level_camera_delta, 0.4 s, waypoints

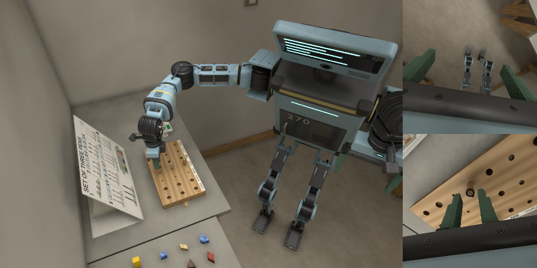R -204 893 779, 0 100 0, -1 0 100, 27. L 395 575 445, 0 100 0, -85 0 53, 110. Base. Camera 988, -1 68 73, 100 2 0

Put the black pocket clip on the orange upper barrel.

R501517500500500500500 L500500500 B500500500
